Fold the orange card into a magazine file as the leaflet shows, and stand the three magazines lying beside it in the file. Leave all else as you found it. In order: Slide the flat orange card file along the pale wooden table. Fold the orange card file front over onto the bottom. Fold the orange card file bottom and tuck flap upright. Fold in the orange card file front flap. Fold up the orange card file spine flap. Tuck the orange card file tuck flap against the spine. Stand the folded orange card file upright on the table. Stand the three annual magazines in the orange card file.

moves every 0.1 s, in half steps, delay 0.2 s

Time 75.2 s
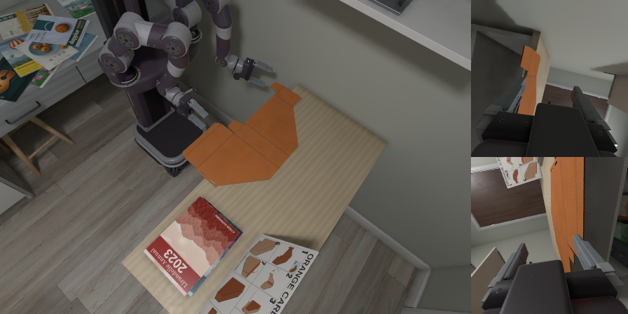C562 R487736410575515436488599510094e462661443 L560735479594516471515401495094e495659502

R498498501499500498500 L498498501
Re514510500
L498498501499500498500
L498498501
hold
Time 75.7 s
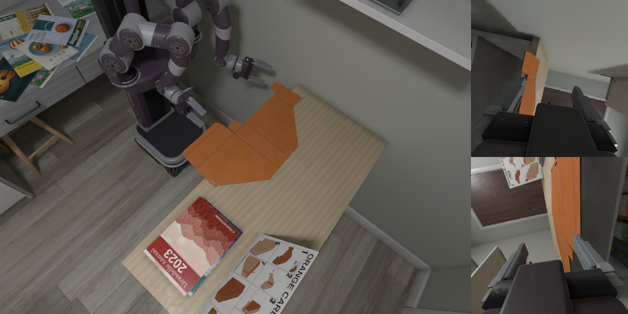C562 R486736412575514436489599509094e465663447 L560735481595514474514401496094e495659503

L497498499
hold
R497502499
hold
R500500500
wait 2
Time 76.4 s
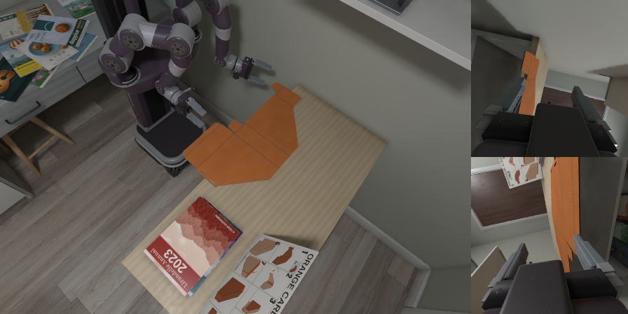C562 R486736412575514436489599509094e465664447 L560735481595514473513401496094e495660503

hold
R499514498497500495500 L498514501498500494500
R499532496492500491497 L501534502497500488495
R502550492489500488500 L506552501494500484500
R506556487488500486475 L512558499495500482479
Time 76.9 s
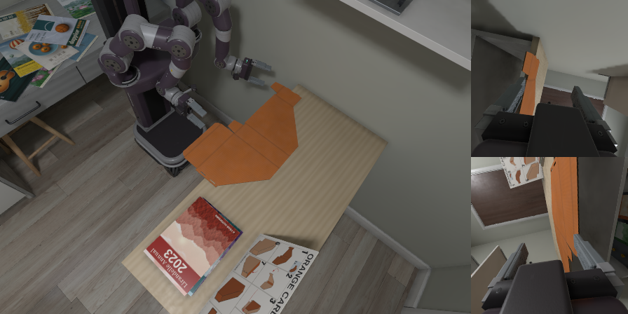C562 R486738412575511435492599507094e466666447 L560737481596511473510401497093e496662502

R516552477491500489500 L532550493497500488500e560578475
R531540467497500495476 L552536487498500494478
R543530460 L564528481
R544520458500498500487 L564520481500500500486
R541514463 L558512483
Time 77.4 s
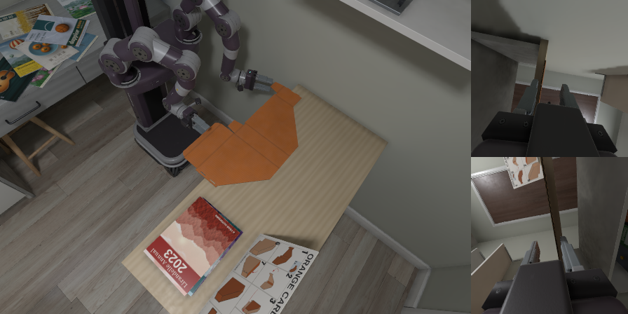C562 R492751405576500434501600500044e469686440 L570750479596500473500400500046e507681497

R536506467501500502493 L549506487501502502492
R527502475 L537502490
R519500482 L526500492
L514498496
R501498497 L503498498
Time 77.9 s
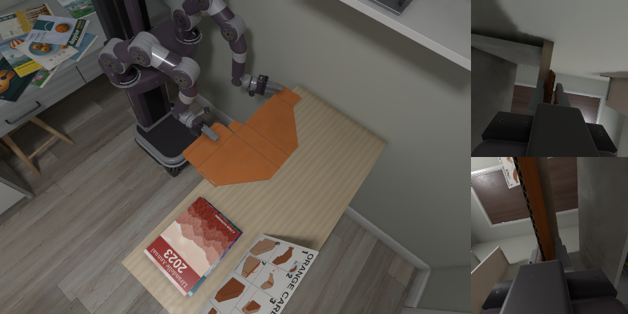C562 R502754397576500435500600500024e468687432 L583753475596500473500400500024e513686498

R498498501
R498498501500500500476 L497496499500500500476
Re468498509
hold
hold
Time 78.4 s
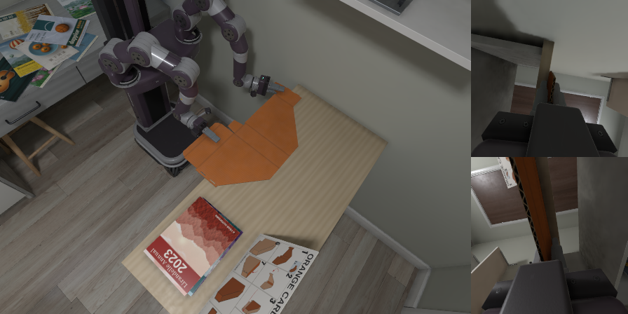C562 R503754396576500435500600500007e468687431 L584753475596500473500400500007e514686498

hold
hold
Re468498509
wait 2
R500496500496500505500 L497478499506500494500
R500490500491500508500 L497456499512500489500
R498484501484500513500 L494432494519500482500
R499480503479500519500 L489412491527500475500
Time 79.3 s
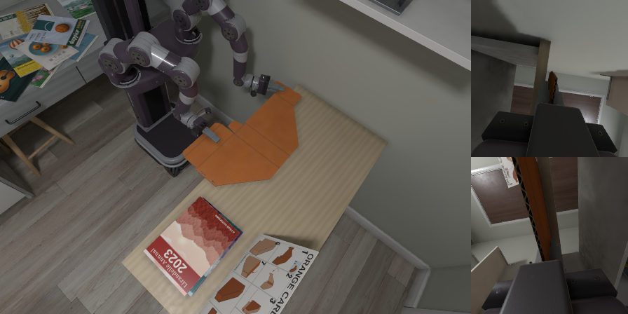C562 R503754396576500435497600497007e468686431 L584749475596498473497400495006e513684498

R501474504472498523500 L484400484534500468500
R503470505470498527500 L478400478539500462500
R506470508467498529500 L476410475543500460500
R507470510466498528500 L478424474543500460500
R508472512466498528500 L477434472543502460500
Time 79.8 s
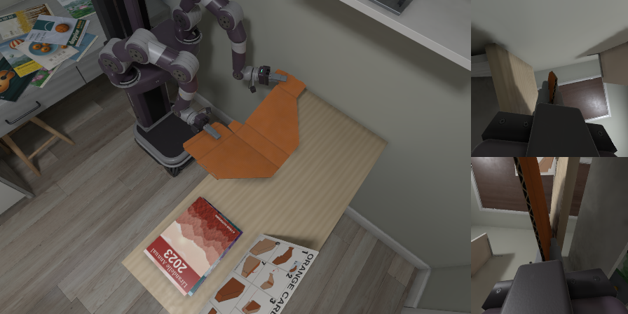C562 R503748397575501434479595477007e468681432 L581728471594483470473409468006e509673499

R511474512467498529500 L474438472543500460500
R512474514467498529500 L470442469544500458500
R513476516467498529500 L468444466544502458500
R514478517467498529500 L466450463543502460500
R513480520467498529500 L465452461543502460500
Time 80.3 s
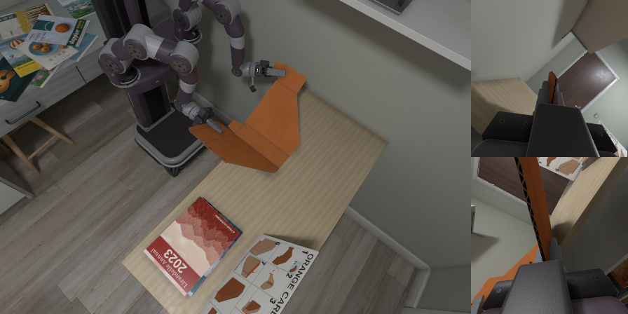C562 R506741400575500434457576451007e468673436 L575712464585466460447443437006e506667499

R515482519468498531500 L462456461544502458500
R515484519468498531500 L461460459546502460500
R516488521468498531500 L458462456544502461500
R517490522467498529500 L458466456543502460500
R517492522468498531500 L460472454544502461500
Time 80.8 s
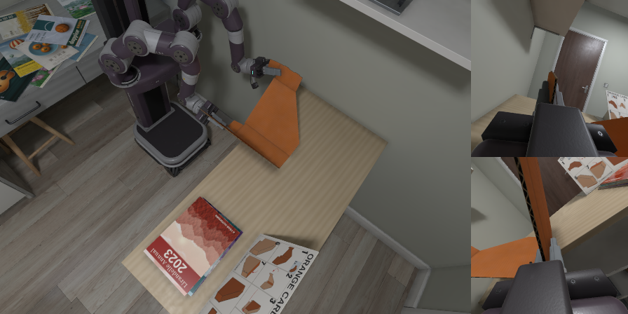C562 R510736405575499434441544432007e468668442 L566700454571458443435493424006e503662500

R516494521469498530500 L459476453544502461500
R515498519473498528500 L456480452544502461500
R513500516477498523500 L457484454544502461500
R508500512483500518500 L457488454544502461500
R506502508489500512500 L457492454544502461500
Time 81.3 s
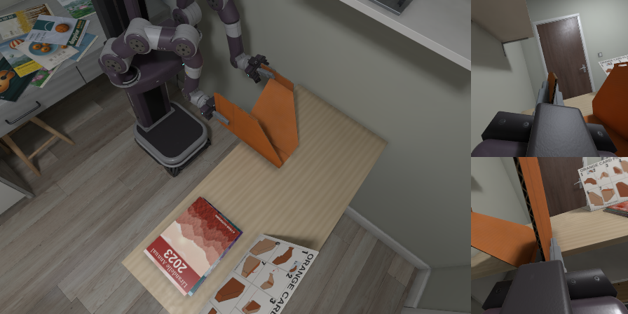C562 R515734410576499435435509425007e469666448 L556693442557463427442545432006e498655501

R501502504496500508500 L457494454544502461500
L458498456542502462500
L460502454542502462500
L462506458542502462500
Re497496502 L465508461541502463500e485474496
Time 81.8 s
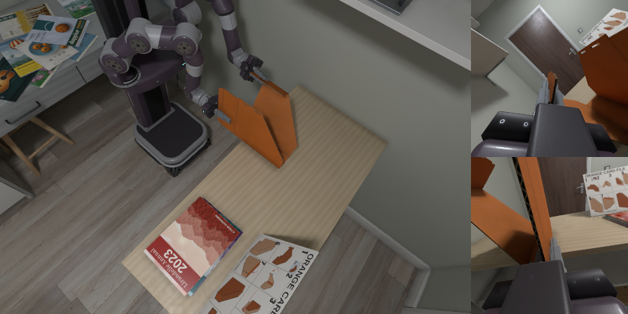C562 R516734412575499434434499425007e469666450 L546692430546477414465584459006e491647502

L467510464537502468500
L462508458531502475500
L455506451528502477500
L456508452524502482500
L463510459519504485500
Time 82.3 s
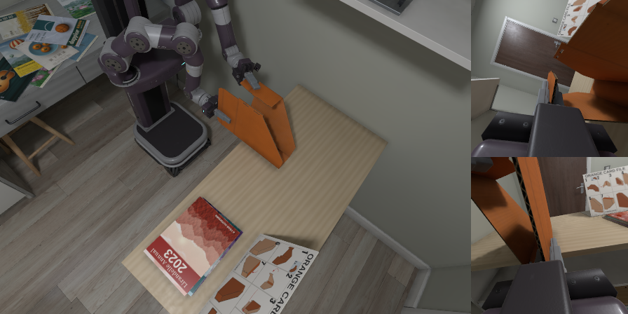C562 R516734412576499434434499425007e469666450 L536693419543494410493599491006e485641501

L473510470513504491500
L481510479508502494500
L489508488505502497500
hold
R501500502499498506500
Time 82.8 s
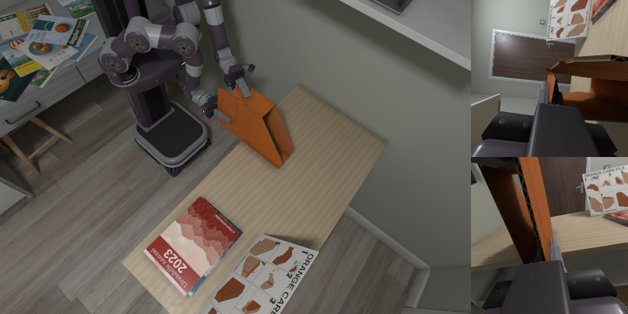C562 R516734412575499434434500425007e469666450 L529694411542502409505600505006e481639499

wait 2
L500500500499500506500
L501496502496500508500
L501494502493500507500
L500494500493500504500
L500494500493500504500
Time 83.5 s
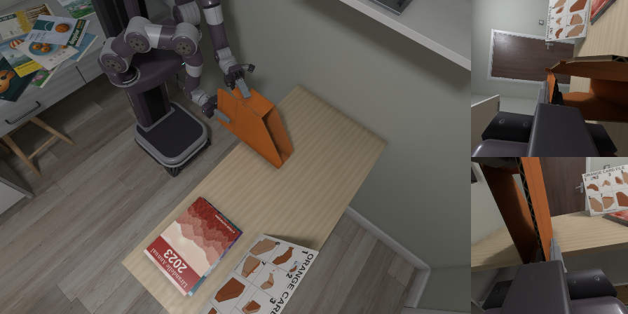C562 R516734412575499434434500425007e469666450 L529694410542503409504600505006e480639499

R500500500 L499494498493500504500
L497496499494500506500
L497496499494500506500
hold
hold
